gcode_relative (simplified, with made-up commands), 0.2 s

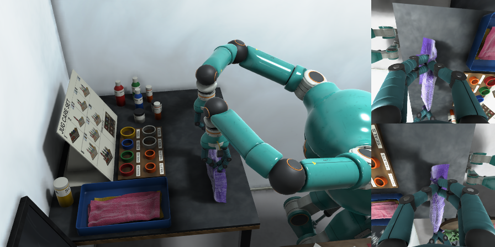R 531 -101 160, 0 1 -100, -100 -2 0, 0, tips 0 2 143, 12 16 145, -12 15 146. L 530 92 159, 0 0 -100, 100 2 0, 0, tips 0 -2 143, 12 -16 146, -12 -17 145. Base. Camera 692 1071 1110, -6 -79 -61, -100 9 -3

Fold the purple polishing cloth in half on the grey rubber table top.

T1 G91 G1 X13.7 Y0.2 Z-14.6
T2 G91 G1 X13.8 Y-0.3 Z-13.9
